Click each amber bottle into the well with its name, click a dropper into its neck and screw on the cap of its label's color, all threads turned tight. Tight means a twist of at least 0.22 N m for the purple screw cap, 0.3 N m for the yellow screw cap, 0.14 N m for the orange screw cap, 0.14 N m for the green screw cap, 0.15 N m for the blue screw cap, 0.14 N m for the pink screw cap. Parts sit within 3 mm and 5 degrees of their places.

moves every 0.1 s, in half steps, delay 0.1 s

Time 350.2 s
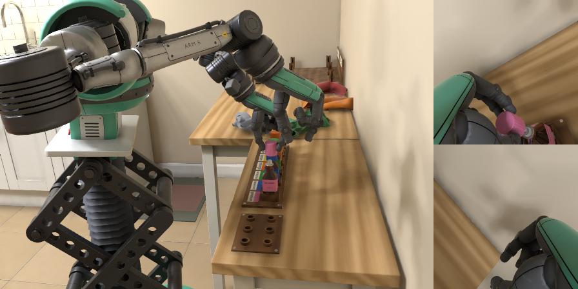C521 R533567435500600500600500509011t515529624i515565626m506544574r490540566l479539560e441527380 L526594492501600500400501500022t515472625i524435626m506434625r490459559l478459554e496551578

hold
hold
L500500500
L502510500
L502522498500498500500t501494499m500502499
L500528500l501500501
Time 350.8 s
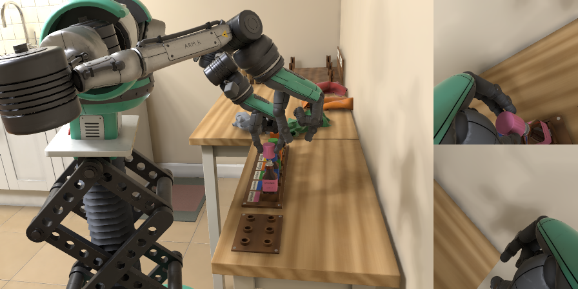C521 R533567435501600500600499509011t515529624i515565626m506544574r490540566l479539560e441527380 L526595491500600500400500499022t515472625i524435626m506434625r490459559l478459554e496552577

L498528500r500500501
L500526500t501494499
L500522500500504500500i499504499
L500512500500518500500m500501500r500500501l500501501
L500502500498536500500
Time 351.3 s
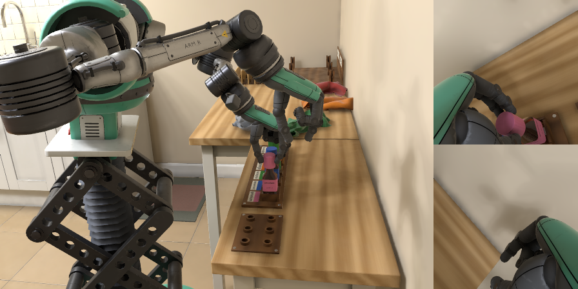C521 R533567435501600500600499509011t515529624i515565626m506544574r490540566l479539560e441527380 L526601491500600500400500499023t515473625i524436626m506434625r490459560l479459555e495555577

L498500502498556500500i500504499e495476550
L498500502498572500500t500494499
L500500502500580500500
L500500500500582500500
L500500500498584502500
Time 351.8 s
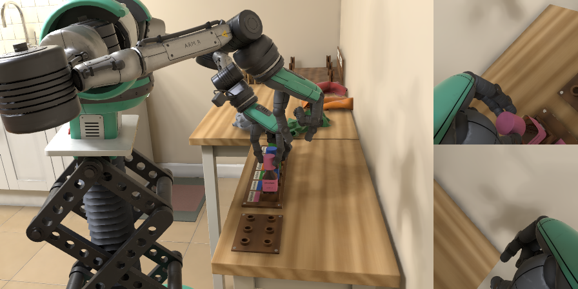C521 R533567435500600500600500509011t515529624i515565626m506544574r490540566l479539560e441527380 L526602491500600500411500546023t515472625i524435626m506434625r490459561l479460556e494550588

L500500502498584502500
L500500502498584500500e502466518
L500500502498582500500
L502500500498582502500
L502500500500584502500
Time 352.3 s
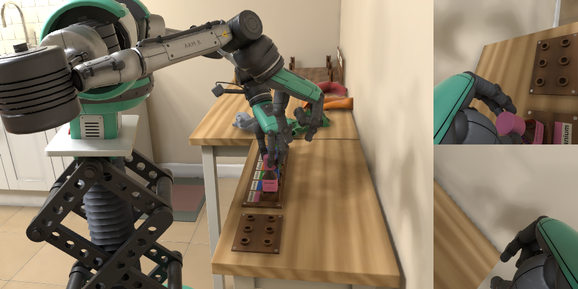C521 R533567435501600500600500509011t515529624i515565626m506544574r490540566l479539560e441527380 L526602491501600501464500593023t515472625i524435626m506434625r490459561l479460556e493542594

L500500500500584500500
L500500500498584500500
L500500500498584502500
L500500500500584502500
L500500500500584502500
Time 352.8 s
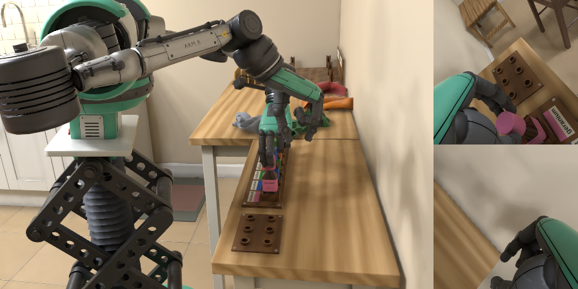C521 R533567435501600500600499509011t515529624i515565626m506544574r490540566l479539560e441527380 L526602491501600500533500594023t516472625i524435626m506434625r490459561l479460556e496546586

L500500500500584500500e518494416
L500500500502584500500
L500500500502580500500
L500500498502568502500
L500500500502554500500t499496499i499504499
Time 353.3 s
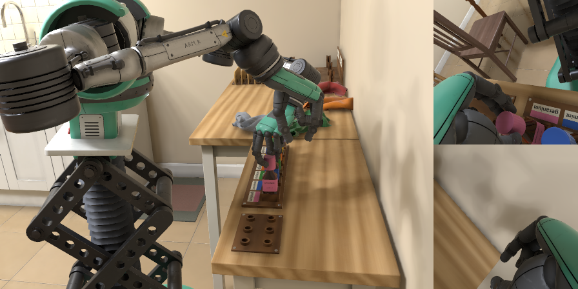C521 R533567435501600500600499509011t515529624i515565626m506544574r490540566l479539560e441526380 L526602491501600499587500550023t516472625i524435626m506434625r490459561l479460556e499545566

L500500500502532500500t500499500i500501500m500501500
Lt500501500i500499500m500499500
L500500500502504500500t500501500i500499500m500498500
Lt500502500i500498500m500497500
Lt500503500i500497500m500497500
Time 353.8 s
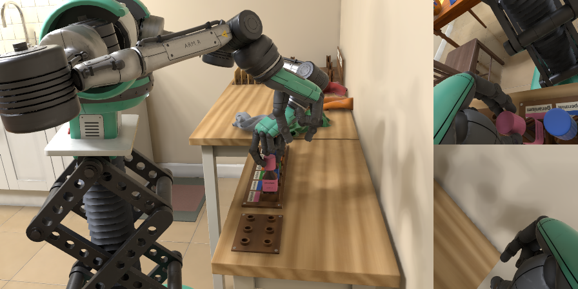C521 R533567435501600500600499509011t515529624i515565626m506544574r490540566l479539560e441526380 L526602491500600500596500526025t516473625i525434626m506433625r490459561l479460556e500544558

Lt500505500i500493500m500495500r500500501l500500501
Lt499506499i499493499m500495500r500500502l500500502
Lt499504499i499496499m500497500r500501503
L500498500r500501503l500500502
Lr500500502l500500502
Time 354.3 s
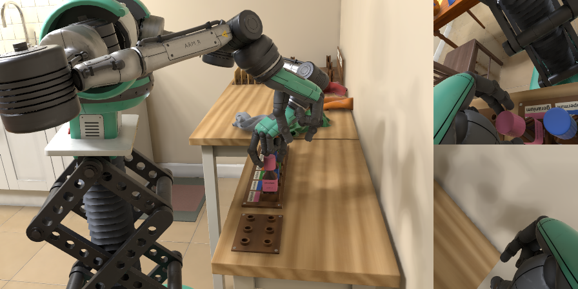C521 R533567435501600500600499509011t515529624i515565626m506544574r490540566l479539560e441526380 L526602491500600500597500526038t516479624i524426626m506427625r490459563l478460557e500544557

Lr500500502
L500498500
hold
Li500501500
hold
Lt500499500
hold
L498498500500496500500
L498498500500486500500
L498498502500478500500e505498526
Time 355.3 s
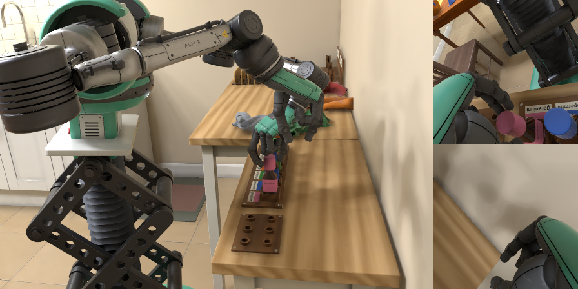C521 R533567435500600500600500509011t515529624i515565626m506544574r490540566l479539560e441526380 L526602491500600500596500527037t515479624i524427625m506427625r490460566l478460559e500544558

L498498502500476500500
L500498502500462500500
L500498500498438500500
L500498502500412500500e488510594
L498496502500398500500
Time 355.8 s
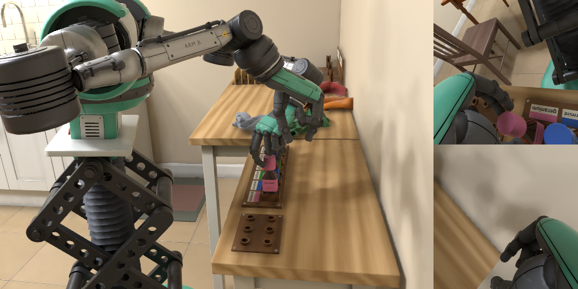C521 R533567435501600500600499509011t515529624i515565626m506544574r490540566l479539560e441527380 L526602491500600501584499554037t515479624i524427625m506427625r490460566l478460559e500545567

L498496502498390500500
L498498500498388500500e478486594
L498498500498392500500
L498498500498402500500
L498498498498408500500e483504534
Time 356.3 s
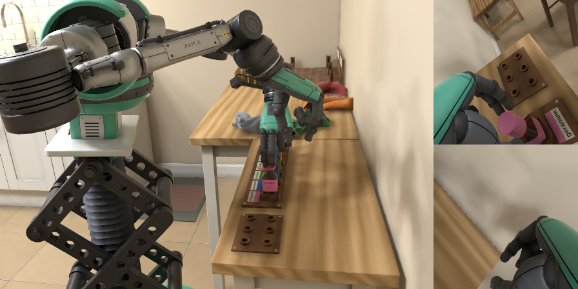C521 R533567435500600500600500509011t515529624i515565626m506544574r490540566l479539560e441527380 L526601492500600501508499600037t515479624i524427625m506427625r490460566l478460559e495543590

L496500496500406500500e474556517
L498500498500398498500e474582497
L502500500502392498500
L504500498502390498500t500499500i500502500m500503500
L502500498502394498500t500496500i500505500m500505500
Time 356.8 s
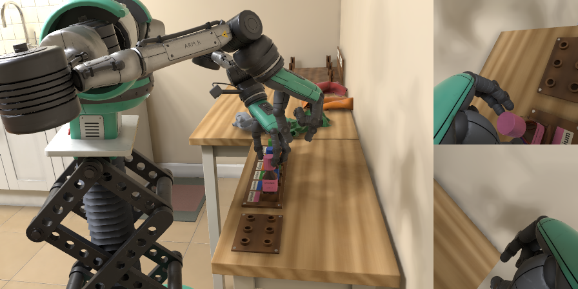C521 R533567435500600500600500509011t515529624i515565626m506544574r490540566l479539560e441527380 L525601492499600500431499572037t515479624i524427625m506427625r490460566l478460559e490553593

L500502498502402498500i500505500m500505500
L502502500502420498500t500496500i500505500m500505500
L502504500502440500500t500497500i500505500m500505500e505516444
L500502500502464500500t499497500i500505500m500505500
Lt500501500i500505500m500505500
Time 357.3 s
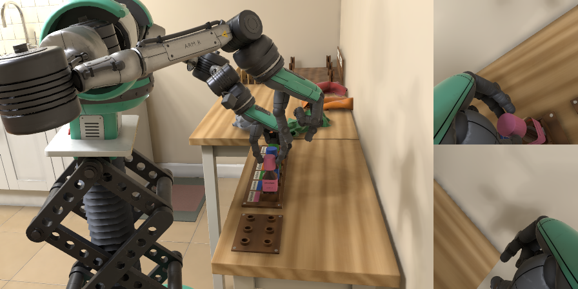C521 R533567435501600500600499509011t515529624i515565626m506544574r490540566l479539560e441527380 L526602491500600499400500505026t515475624i524434625m506434625r490460566l478460559e491561579

L500502502502498500500t501500500i500501500m500501500
Lt501498500m500502499r500500499
L498500500502502500500r500500498l501500499
L498500500502504500500i500501499m500501499
L498500500500518500500l500500498
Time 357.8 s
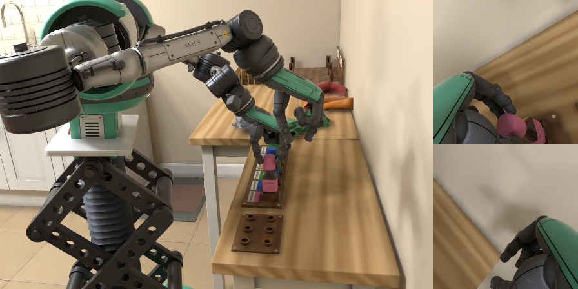C521 R533567435500600500600500509011t515529624i515565626m506544574r490540566l479539560e441527380 L526602491500600500400500499024t515475625i524436626m506435626r490460565l479460559e492561577

L500502500500534500500r499499499l500500499
L500502502500554500500
L498500500498570500500e495476558
L498500500498580502500t499498499
L498500500498582502500
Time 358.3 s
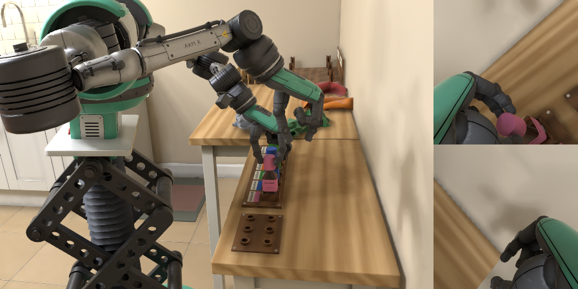C521 R533567435501600500600499509011t515529624i515565626m506544574r490540566l479539560e441527380 L526602491500600500406500533024t516475625i524436625m506435625r490459564l479460557e491558585

L498500500498582500500
L498500500498584500500
L498500500498584500500
L500500500498584502500
L500498500498582502500
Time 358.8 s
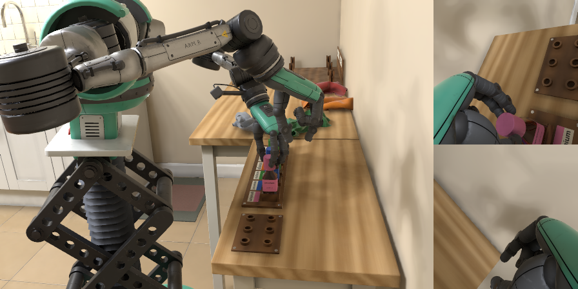C521 R533567435501600500600499509011t515529624i515565626m506544574r490540566l479539560e441527380 L526602491500600501450500587024t515474624i524436625m506435625r490459564l479460557e491551594

L500498500498582500500
L500500500498582500500
L500500500500584500500
L500500500500584500500
L500500500500584500500
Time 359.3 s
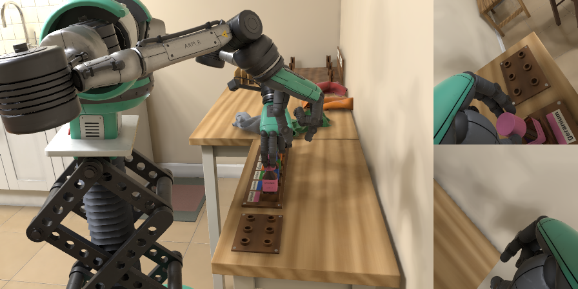C521 R533567435501600500600499509011t515529624i515565626m506544574r490540566l479539560e441527380 L526602491500600500519500598024t515475624i524436625m506435625r490459564l479460557e494550588

L500500500500584500500e520492428
L500500502500584500500
L500498500500582500500
L500500500500578500500
L500500500502568500500e508476428
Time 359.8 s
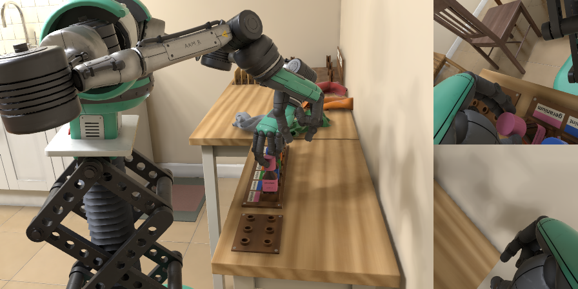C521 R533567435501600500600499509011t515529624i515565626m506544574r490540566l479539560e441527380 L525602491500600499579501561024t515475624i524436625m506435625r490459564l479460557e498549570

L500500502502554498500e509466444
L500498502502532498500t500499500i500501500
L500498500500514500500t500501500i500499500m500499500
L500500500500504500500i500499500m500499500
Lt500502500i500498500m500498500
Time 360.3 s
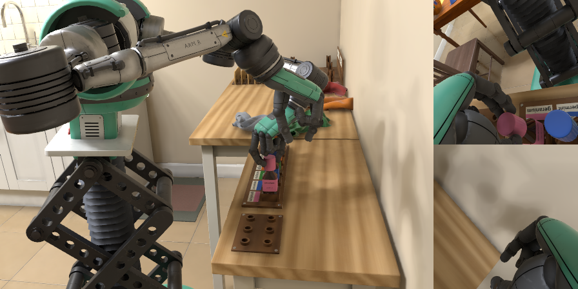C521 R533567435501600500600500509011t515529624i515565626m506544574r490540566l479539560e441527380 L525602491500600500596500527025t516475624i524435625m506435625r490459564l479460557e500544558

Lt500503500i500497500m500497500
Lt500505500i500494500m500494500
Lt500503500i500494500m500494500r500500501l500500501
Lt499501500r500500502
hold
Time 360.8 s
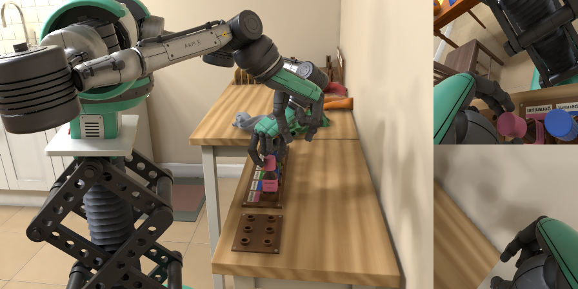C521 R533567435500600500600500509011t515529624i515565626m506544574r490540566l479539560e441527380 L525602491500600500597500526035t516479624i524429625m506429625r490459564l479460558e500544558

L500500502500492500500m500499500l500500501
L500498502500476500500
L500498502500452500500r500501501e501504552
L500496502500430500500
L500496502500410500500
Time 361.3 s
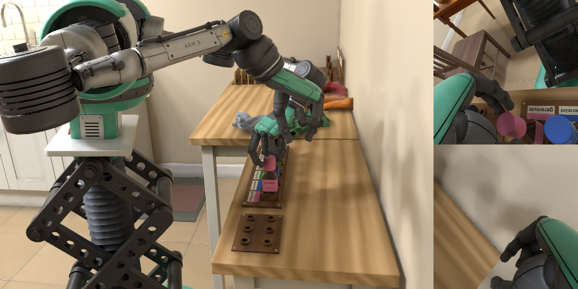C521 R533567435500600500600500509011t515529624i515565626m506544574r490540566l479539560e441527380 L525602491500600500591500541037t515479624i524427625m506427625r490459566l478460559e500545563

L500496502500398500500e482508604
L500496502498390500500
L498498500498388500500
L498498500498392500500e482474576
L498498498498400500500
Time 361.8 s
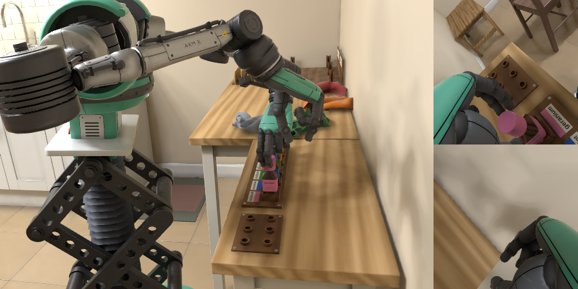C521 R533567435500600500600500509011t515529624i515565626m506544574r490540566l479539560e441527380 L526601492500600501528499596037t515479624i524427625m506427625r490460566l478460559e496545586

L498498498498408500500e485498536
L496500496500406500500e474556519
L498500498500400498500e472584501
L500500500500392498500
L502500500502390498500t500499500i500502500m500502500
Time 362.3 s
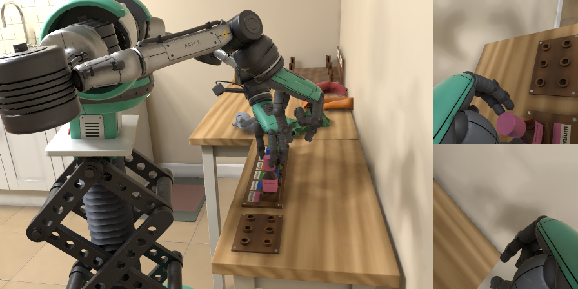C521 R533567435500600500600500509011t515529624i515565626m506544574r490540566l479539560e441527380 L525602492499600500447499585037t515479624i524427625m506427625r490460566l478460559e491550594

L502500498502392498500t500496500i500505500m500505500
L502502496502400498500m500505500
L502502498502418498500t500496500i499505500m500505500
L500502500502438500500t500497500i499505500m500505500e505516444
L500502502502464500500t500497500i500505500m500505500
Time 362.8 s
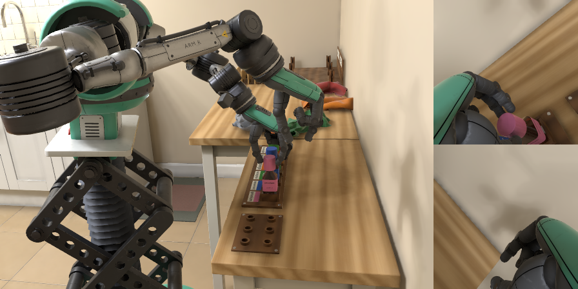C521 R533567435501600500600499509011t515529624i515565626m506544574r490540566l479539560e441527380 L526602491500600499401500515028t515475624i524432625m506432625r490460566l478460559e491561581

Lt500499500i500505500m500505500
Li500501500m500501500
Lt501498499m500501499r500499499
Lr500499498l501500499
L498500500502502500500
L498500500502516500500r500500498l501500498
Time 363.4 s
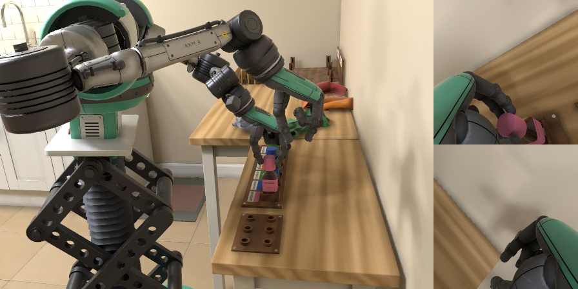C521 R533567435500600500600500509011t515529624i515565626m506544574r490540566l479539560e441527380 L526602491500600499400500500024t515475624i524436626m507435625r490459565l478460559e491562577

L500502500500532500500t500498500i500501499
L500502502500554500500
L498500500498568500500
L498500500498578502500e495470558
L498500500498582502500i500502500
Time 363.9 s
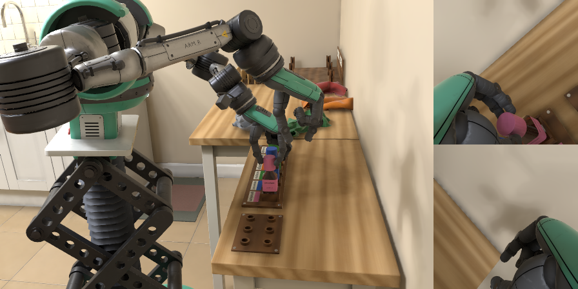C521 R533567435501600500600499509011t515529624i515565626m506544574r490540566l479539560e441527380 L526602492500600501405500532024t515474624i524435625m506435625r490460564l479460557e490559585

L500500500498584500500t499499500
L498500500498584500500
L498500500498584500500
L498500500498582502500
L500500500498582502500
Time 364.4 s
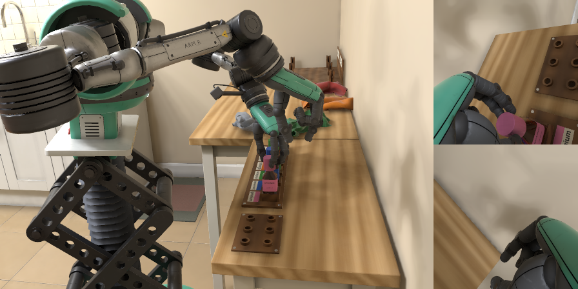C521 R533567435501600500600499509011t515529624i515565626m506544574r490540566l479539560e441527380 L526602491500600501449500586024t515474624i524435625m506435625r490460564l479460557e490552594

L500500500498584502500
L500500502498584500500
L498500502500584500500
L498500500500584500500
L500500500500584500500
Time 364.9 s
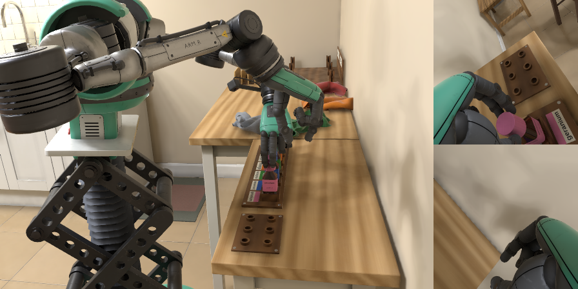C521 R533567435501600500600499509011t515529624i515565626m506544574r490540566l479539560e441527380 L526602491500600500518500598024t515474624i524435625m506435625r490460564l479460557e493550588

L500500500500582500500
L500500502500582500500t500498500
L500500502500582500500e518482420
L500500500500580500500
L500500500500570500500
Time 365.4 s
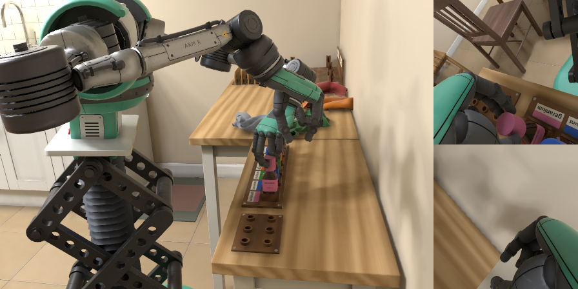C521 R533567435501600500600500509011t515529624i515565626m506544574r490540566l479539560e441527380 L525602491500600500578500562024t515474624i524436625m506435625r490460564l479460557e498549570

L500500500500556500500t500499500m500501500e507470442
L500500502500534500500i500501500
Lt499500500i500499500m500499500
L500500502502504500500t500501500i500499500m500498500
Lt500502500i500498500
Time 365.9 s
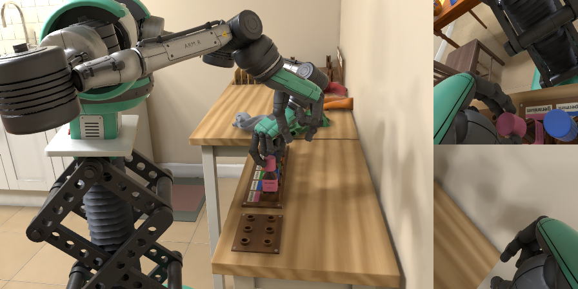C521 R533567435501600500600499509011t515529624i515565626m506544574r490540566l479539560e441527380 L525602491499600499596501526024t515475625i524435626m506435625r490460564l479460557e500544558

Lt500503500i500497500m500497500
Lt500505500i500495500m500495500
Lt500503500i500494500m500494500r500500501l500500501
Lr500500502l500500502
hold
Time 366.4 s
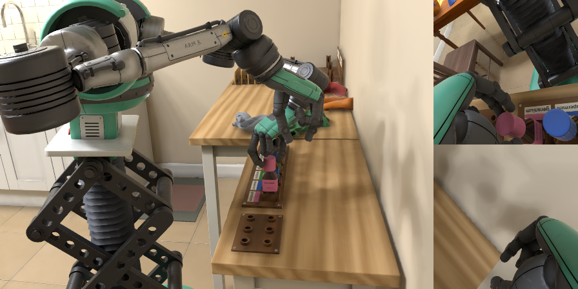C521 R533567435501600500600499509011t515529624i515565626m506544574r490540566l479539560e441527380 L525603491500600500597500526034t515479625i524430626m506429625r490460564l479460557e500544558

L500498500500494498500
L500498500498476498500
L500498500498454500500
L500498500500430500500e496508574
L500496502500414500500
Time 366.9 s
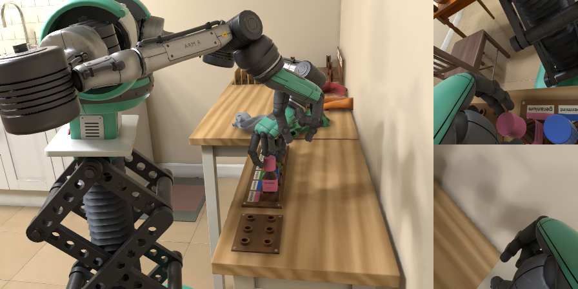C521 R533567435501600500600499509011t515529624i515565626m506544574r490540566l479539560e441527380 L526602491500600500592500540037t515479625i524427626m506427625r490460566l479460559e500545563

L500496502500400500500
L500498502498392500500e478502604
L500498500498388500500
L498498500498390500500
L496498500498398500500
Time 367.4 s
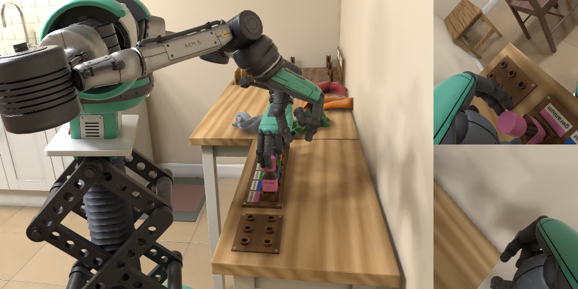C521 R533567435500600500600500509011t515529624i515565626m506544574r490540566l479539560e441527380 L526602492500600501530499595037t515479625i524427626m506427625r490460566l479460559e496546586

L496498498498404500500e479510540
L496498498498404500500e470558519
L498500498500398500500e472576499
L502500498502392498500
L502500498502390498500t500497500i499503500m500502500
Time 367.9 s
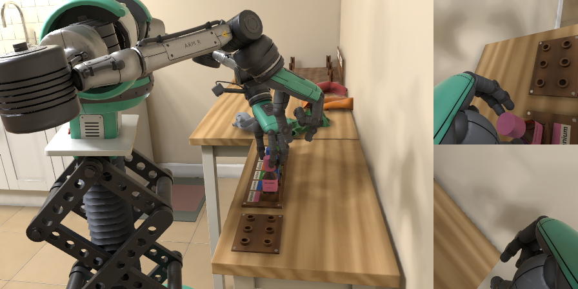C521 R533567435500600500600500509011t515529624i515565626m506544574r490540566l479539560e441527380 L525602492499600500447500585037t515479625i524427626m506427625r490460566l479460559e490552594

L502500498502394498500t500493500i499506500m500505500
L502502498502400498500i500506500m500505500
L502504498502418498500t500495500i500506500m500505500e509526432
L500504500502438498500t500500499i500506500m500505500
L500502502504464500500t501500500i500506500m500505500
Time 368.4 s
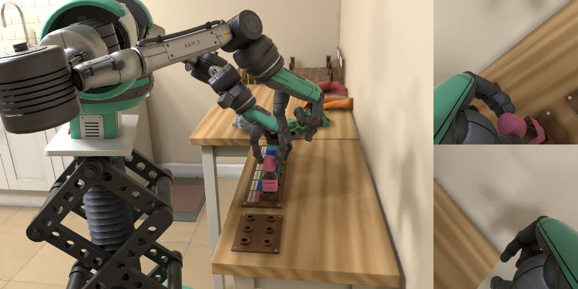C521 R533567435501600500600500509011t515529624i515565626m506544574r490540566l479539560e441527380 L526602491500600499401500515026t514474625i524434626m506432625r490460566l479460559e490562581

Lt501500500i500501500m500505500
Lt501498500i500502499m500501499
Lt501497499r500500499l500500499
L498502500500502500500r500500498
hold
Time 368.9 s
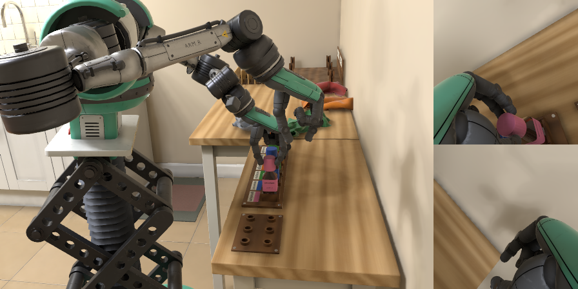C521 R533567435501600500600499509011t515529624i515565626m506544574r490540566l479539560e441527380 L526602491500600500400500500024t515474624i524436626m507435625r490460565l478460559e491563577

L500500500500516500500l501500499
L500500500500532500500
L500500502500552500500
L498500500500568500500e497474556
L498500500500578500500
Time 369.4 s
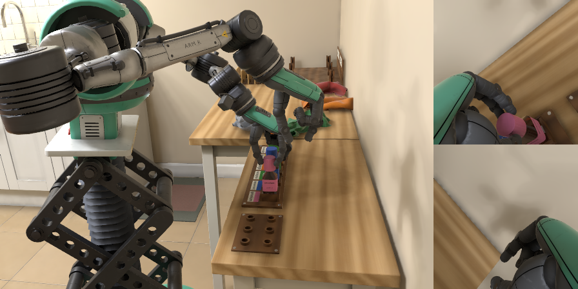C521 R533567435501600500600499509011t515529624i515565626m506544574r490540566l479539560e441527380 L526602491500600500403500525024t516474624i524436626m506435625r490460564l479460557e490562582

L498500500498582500500
L500500500498584502500t498498500
L500500500498584502500
L500500500498584500500
L500500502498582500500
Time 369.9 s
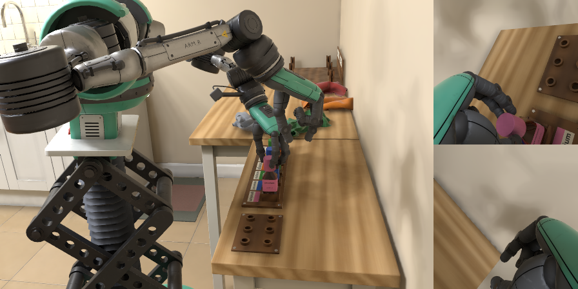C521 R533567435501600500600499509011t515529624i515565626m506544574r490540566l479539560e441527380 L526603491500600501443500582024t515474624i524436625m506435625r490460564l479460557e490554593

L500500502498582500500
L500500500498584502500
L500500500498584502500
L500500500500584500500
L500500500500584500500
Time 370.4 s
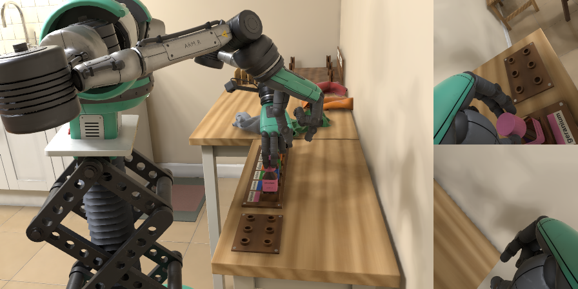C521 R533567435501600500600499509011t515529624i515565626m506544574r490540566l479539560e441527380 L526603491500600500511500599024t515474624i524436626m506435625r490460564l479460557e492551590

L500500500500584502500
L500500500500584502500
L500500500500582500500e520486422
L500500500500582500500
L500500500502580500500
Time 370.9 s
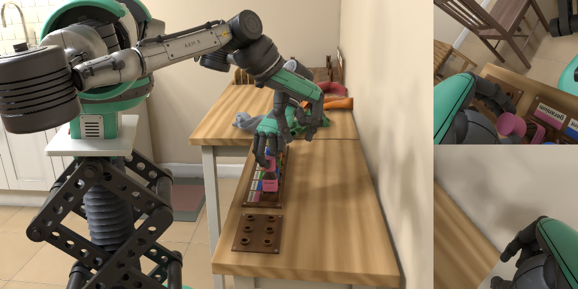C521 R533567435501600500600499509011t515529624i515565626m506544574r490540566l479539560e441527380 L526603491501600499573500568024t515474624i524436626m506435625r490460564l479460557e497551574

L500500500502570500500e510478424
L500500500502556500500e509470440
L500500500502536500500t500499500i500501500
Lt500501500i500499500m500499500
Li500499500
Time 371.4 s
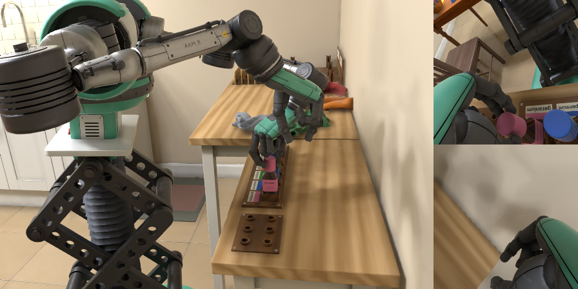C521 R533567435501600500600499509011t515529624i515565626m506544574r490540566l479539560e441527380 L525603491500600499596500527024t515475624i524436626m506435625r490460564l479460557e499545559

L500500502500502500500t499502500i500498500m500497500
Lt500503500i500497500m500497500
Lt500505500i500495500m500495500
Lt500503500i500493500m500495500r500500501l500500501
Lr500500502
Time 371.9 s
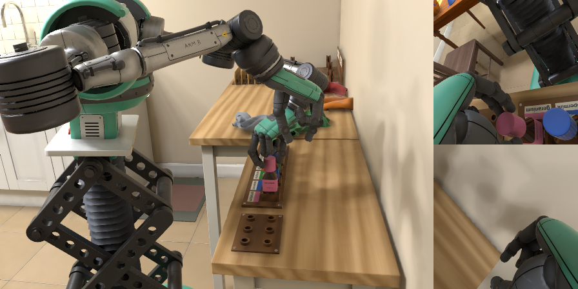C521 R533567435501600500600500509011t515529624i515565626m506544574r490540566l479539560e441527380 L525603491500600499597500526033t515479624i524431626m506430625r490460564l479460557e499545558

Li499497500l500500502
L500498500500494500500
L500496500500480500500
L500496502502460500500e501500542
L500496502500442500500
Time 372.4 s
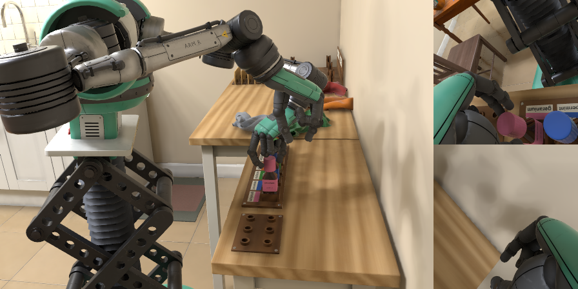C521 R533567435501600500600499509011t515529624i515565626m506544574r490540566l479539560e441527380 L525603491500600500594500534037t515480624i523427626m506428625r490460566l479460559e499545559

L500496502500426500500
L500498502498412500500e490510592
L500498502500402500500
L500498502500400500500
L498498500498400500500
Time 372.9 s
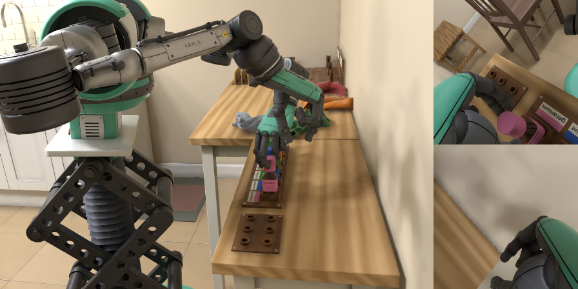C521 R533567435500600500600500509011t515529624i515565626m506544574r490540566l479539560e441527380 L526602492500600501549499587037t515480624i523427626m506428625r490460566l479460559e498546579

L498498500498402500500
L498498500498404500500
L498500498500406498500e481512534
L498502496500406498500t500496500i500505500m500503501e478540516
L500502498500410500500t500494500i500506500m500504501
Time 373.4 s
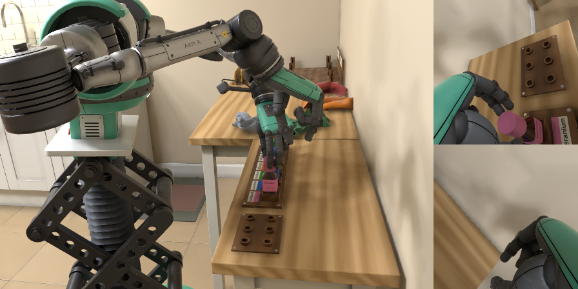C521 R533567435501600500600499509011t515529624i515565626m506544574r490540566l479539560e441527380 L526602492500600501469499595037t515479624i523427626m506428625r490460566l479460559e493545594

L502500498500420498500i500506500m500505500
L502502498500436498500t500495500i500507500m500506500
L500502498500452498500t500496500i500506500m500506500
L502502500500474500500t501500500i500507500m500505500
L500502500t501497499i500503499m500502499
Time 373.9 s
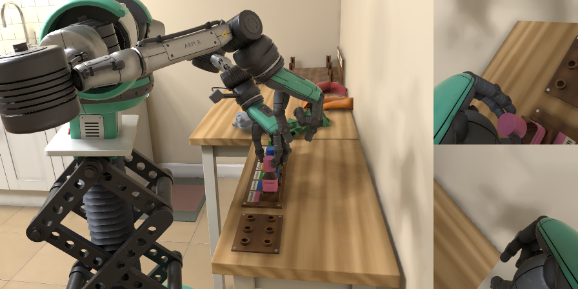C521 R533567435500600500600500509011t515529624i515565626m506544574r490540566l479539560e441527380 L526602491500600499423501563024t514474625i524436626m506434626r490460566l479460559e490553592

L500502500502500500500r500500499l500500499
L498502502502502500500r500500498
Ll500500498
L500500502500504500500t502496500
L500500500500518500500
